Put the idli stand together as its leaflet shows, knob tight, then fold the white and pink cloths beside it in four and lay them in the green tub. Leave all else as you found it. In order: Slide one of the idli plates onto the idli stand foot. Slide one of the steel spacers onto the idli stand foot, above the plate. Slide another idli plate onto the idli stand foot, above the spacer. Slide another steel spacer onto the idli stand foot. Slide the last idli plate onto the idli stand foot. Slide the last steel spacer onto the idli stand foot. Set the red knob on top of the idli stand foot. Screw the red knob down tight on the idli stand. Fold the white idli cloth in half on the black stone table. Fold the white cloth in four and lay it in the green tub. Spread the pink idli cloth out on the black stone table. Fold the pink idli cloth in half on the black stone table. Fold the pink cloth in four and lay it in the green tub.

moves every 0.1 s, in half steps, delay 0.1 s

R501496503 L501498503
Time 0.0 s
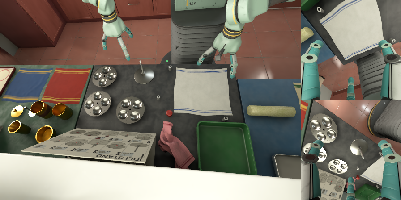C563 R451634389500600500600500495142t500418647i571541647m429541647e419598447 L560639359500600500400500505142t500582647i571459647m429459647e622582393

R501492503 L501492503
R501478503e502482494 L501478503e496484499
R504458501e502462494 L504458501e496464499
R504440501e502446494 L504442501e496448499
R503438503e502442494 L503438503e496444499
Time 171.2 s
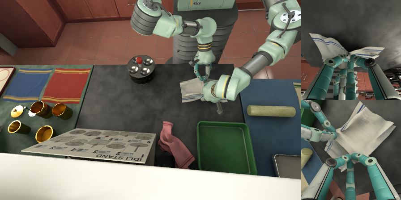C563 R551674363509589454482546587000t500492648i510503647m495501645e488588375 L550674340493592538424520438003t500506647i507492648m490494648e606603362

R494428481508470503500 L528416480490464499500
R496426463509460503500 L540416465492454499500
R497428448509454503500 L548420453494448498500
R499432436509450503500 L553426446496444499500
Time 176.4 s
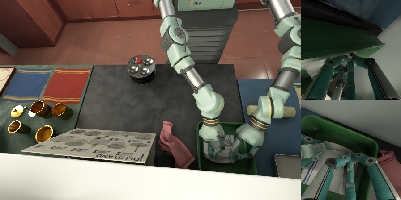C563 R546679270508572431403522511000t500493648i510504648m495501645e514617373 L568679268460568439576487436002t500506647i506492647m490493648e625622365

hold
hold
R492494506t500523485i472486478 Li474520478
Rt500514490i480490485m514494489 Lt500487490i482515485m522514484
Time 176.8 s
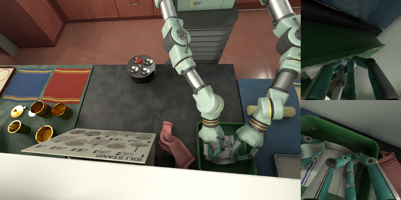C563 R546680269508572431403522511000t500493648i510504648m495501645e515618374 L568679267460568438576486436002t500506647i506492647m490493648e625622365

Rt500497496i497500495m498503498 Lt500503497i499505495m505504494
Rt500485499i509507499m486510502 Lt500514500i511498499m493496498
Rt500484500i511509500m483512503 Lt500515500i513496500m491494499
Rt500486501i512510501m485511503 Lt500512501i513495501m490494500
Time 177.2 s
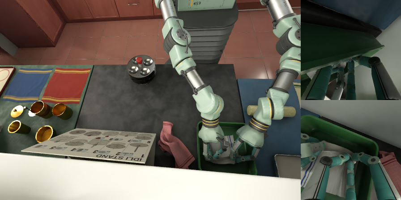C563 R545680269508572431403522511014t500483646i513507645m488506645e515618374 L569679267460568438576486437012t500515646i511493645m488493646e625623365

Rt500495501i506504501m494504502 Lt500504501i505497501m495497501
Ri502501501m499501501
R499492510t500501500i499499500 L498494506t500498500i498501500m501501500
R499472515t500501500 L497482508t500492497i491505496m509505496
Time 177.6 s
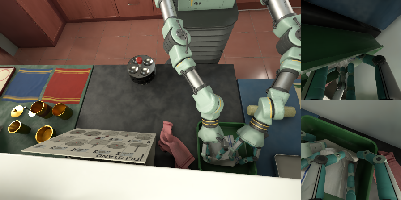C563 R545679269508571430403522512033t500475647i522513647m479512647e515618374 L569679267461568438576486437028t500522647i519489647m481489647e625622365

R498448518 L498468512t500489495i487508494m513507494
R496424528 L500452517t500502500i502499501m498499501
R492416542 L502442520
R482414564 L506438525t500507503i508495504
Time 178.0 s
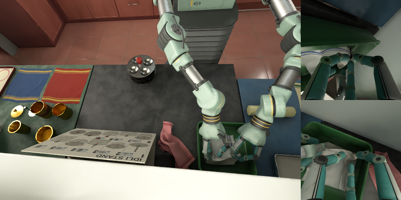C563 R545671271508571430403522511032t500476647i521512646m479512647e509611372 L569674268461568438576486437016t500517645i513492644m487492644e627620365

R471420581e416386511 L508440531i504498501
R463430593e412392520 L517442542
R458442595501502498500e417412524 L524442553
R456460584503516491500 L531444562
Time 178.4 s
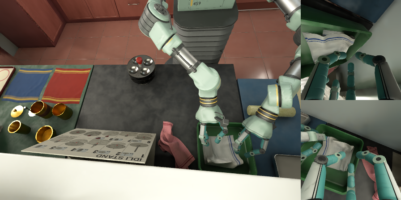C563 R541658284508571430403522511032t500476647i521512646m479512647e495591374 L571665273461568438576486437027t500522647i519489646m482490646e635613365

R457478568505534479500 L534446567
R456494552507552468500 L530452570500502500500
R454504545509562463500 L525458573501504498500e557462524
R451508542510568461500 L517462572507512487500e540452520
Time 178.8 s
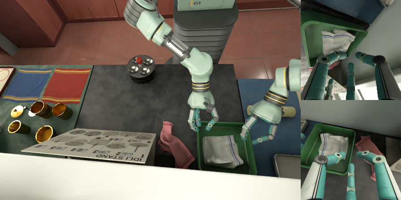C563 R533655295503572431411533531032t500476647i521512646m479512647e483583377 L577656284460567438576486437027t500522647i519489646m482489646e648606370

R449510542510568461500 L509466571511522474500
R446512540508568460500 L498470571515528465500
R446512540508568460500 L491476573516532461500
R444514540508568458500 L486478576516532461500
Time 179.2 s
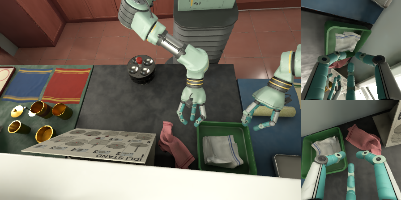C563 R524657301493576436440548564032t500476647i521512646m479512647e477584379 L578651296464576446565480427027t500522647i519489646m481489646e654597373

R446512540508568458500 L486480576518534460500
R446514540508568458500 L486480576518532460500
R446514538508568460500 L486480576518532460500
R449518531508566460500 L484480575516532461500
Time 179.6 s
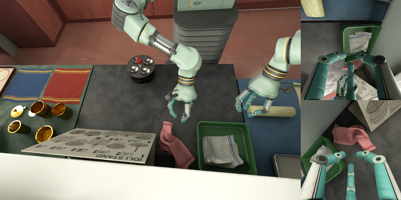C563 R515660308488582444482554582032t500476647i521512646m479512647e470587381 L577649309474588461545475414027t500522647i519489646m481489646e650586373

R450522521508562465500 L485480573516532461500
R451536502507544475500e474536508 L486482571515532463500
R447548483e485544501 L487482567515530465500
R450554472e492542499 L491486556513524470500
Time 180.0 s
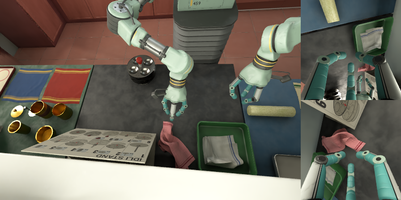C563 R507665311487586451520550584032t500476647i521512646m479512647e463592383 L574646321488595472522475406027t500522647i519489646m481489646e642576372

R460548469 L493488544511518476500
R478530477 L496492528507510486500
R491512488498500499500
L502496505501502498500
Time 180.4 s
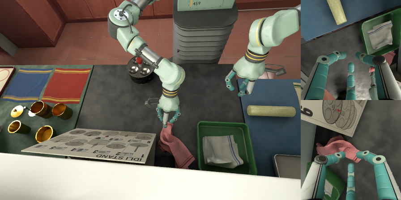C563 R500673306487587452522550584032t500476647i521512646m479512647e462598383 L573644328498598479509479403027t500522647i519489646m481489646e636570373

hold
L501498503
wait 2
L499498502
R502496501 L499498502
hold
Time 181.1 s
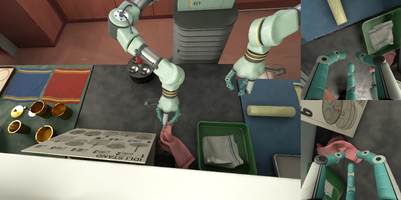C563 R500673305487587452522550584032t500476647i521512646m479512647e461599383 L573644328499598479508479403027t500522647i519489646m481489646e636570373

L499498502
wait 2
R502512505
R504530506
R504544508
